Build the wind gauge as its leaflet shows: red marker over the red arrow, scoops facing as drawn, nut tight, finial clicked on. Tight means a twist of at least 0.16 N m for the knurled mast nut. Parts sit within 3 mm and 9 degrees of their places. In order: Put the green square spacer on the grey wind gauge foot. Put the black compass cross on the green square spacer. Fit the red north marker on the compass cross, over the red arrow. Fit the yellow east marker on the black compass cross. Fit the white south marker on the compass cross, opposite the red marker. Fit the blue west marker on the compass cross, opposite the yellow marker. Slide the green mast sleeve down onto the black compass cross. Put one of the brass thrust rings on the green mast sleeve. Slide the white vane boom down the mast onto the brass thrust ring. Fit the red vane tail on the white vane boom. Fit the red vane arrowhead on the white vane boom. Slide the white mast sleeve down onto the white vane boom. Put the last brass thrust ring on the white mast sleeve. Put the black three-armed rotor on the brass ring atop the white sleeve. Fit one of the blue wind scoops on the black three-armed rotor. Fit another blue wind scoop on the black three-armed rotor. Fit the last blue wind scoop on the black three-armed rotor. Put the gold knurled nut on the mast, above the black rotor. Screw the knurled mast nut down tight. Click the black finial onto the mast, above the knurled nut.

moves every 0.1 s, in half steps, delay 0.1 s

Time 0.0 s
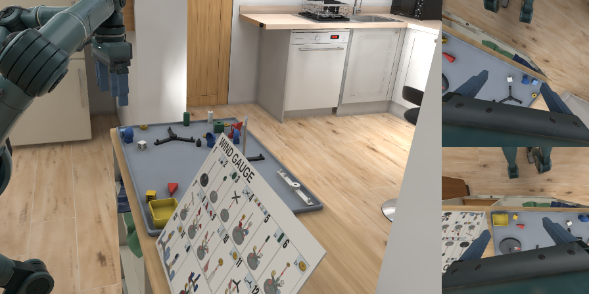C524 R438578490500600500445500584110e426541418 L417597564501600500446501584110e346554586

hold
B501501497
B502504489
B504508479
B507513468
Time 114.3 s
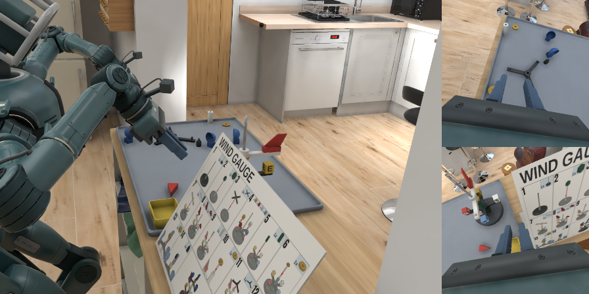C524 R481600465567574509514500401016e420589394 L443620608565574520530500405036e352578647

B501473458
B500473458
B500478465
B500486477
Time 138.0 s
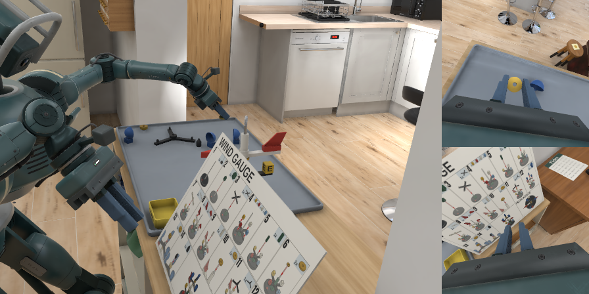C524 R467600398566574487481500402016e386588352 L508630608563573526539500408028e401595617

L508452395500522500500
L508454395498522501500
L506454396498522501500
L506452396500522500500
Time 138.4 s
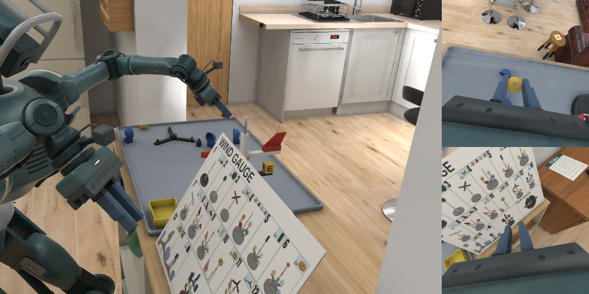C524 R467600398566574487481500402016e386589352 L509619585566574516523500403028e408591614

L505450395500522500500e540468476
L505452395500522500500
L507452394500522500500
L506454396500522500500
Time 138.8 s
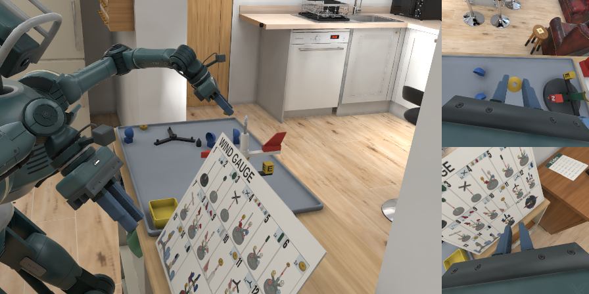C524 R467600398566574487481500402016e386589352 L510609562568574505507500400028e417585609

L506452396500520500500
L505452398498520501500e544464455
L505452398497518500500e541460451
L504452396499518498500
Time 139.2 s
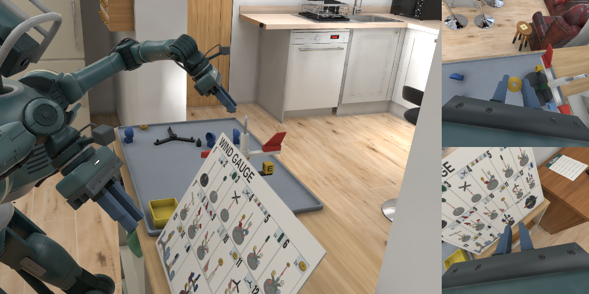C524 R467600398566574487481500402016e386588352 L512598539567574494491500400028e427578600

L505456402500516500500
L505458412500512500500
L503470436499508498500
L501480457499506498500
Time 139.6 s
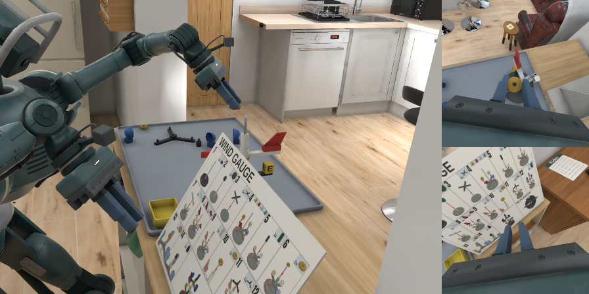C524 R467600398566574487481500402016e386589352 L512589519566574487481500402028e436571588

L500490480
hold
hold
L501500502
L503500498
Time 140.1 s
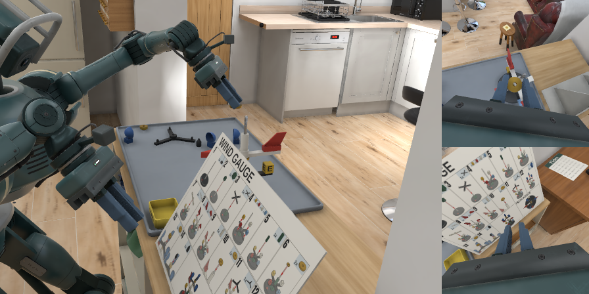C524 R467600398566574487481500402016e386589352 L512587515566574485479499402028e438569584

L512502489
L521502478503500500500
L523502474
L521502478
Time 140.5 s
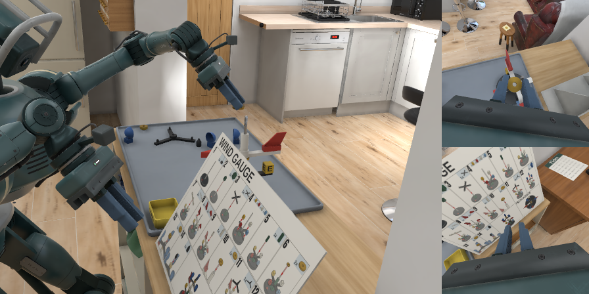C524 R467600398566574487481500402016e386589352 L515587513566574486479500402028e439569581

L515504484
L512506486
L509506491
L504506495
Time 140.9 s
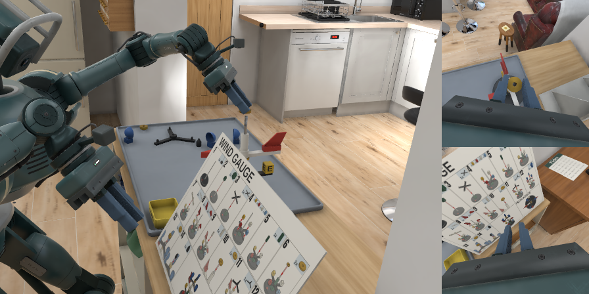C524 R467600398566574487481500402016e386589352 L518588509566574486479500402028e442569576

L502510499
L502516499
L501526502
L500536500
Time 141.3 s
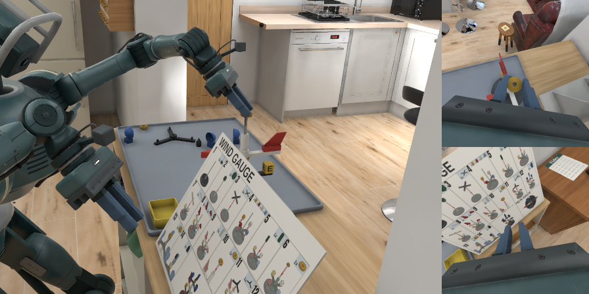C524 R467600398566574487481500402016e386589352 L519590508566574486479500402028e443570576

L500544500
L500546500
L500536500e501508504
L500542500504500505500
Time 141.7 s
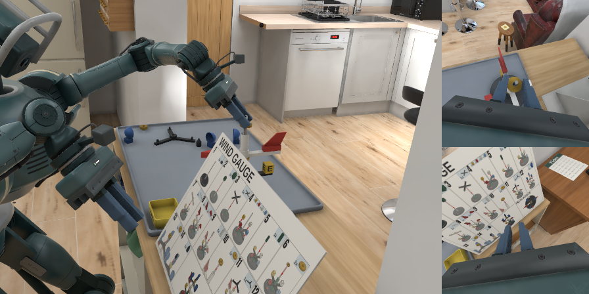C524 R467600398566574487481500402016e386588352 L519597508567572486479500402028e443573578

L500518500
hold
hold
hold
